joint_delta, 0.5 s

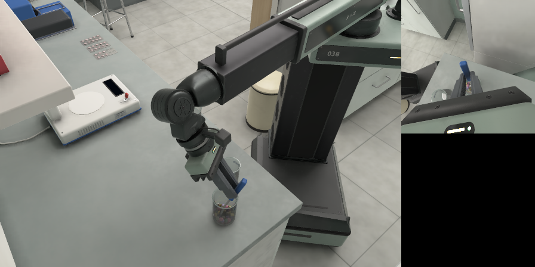R joints 39 229 28 -104 -113, 658 -343 131, 11 51 -86, 98 -21 -1, 15. Torso joints 730. Camera 1092 -348 767, -68 -11 -72, -14 99 -1

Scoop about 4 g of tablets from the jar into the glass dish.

R495496485510500485
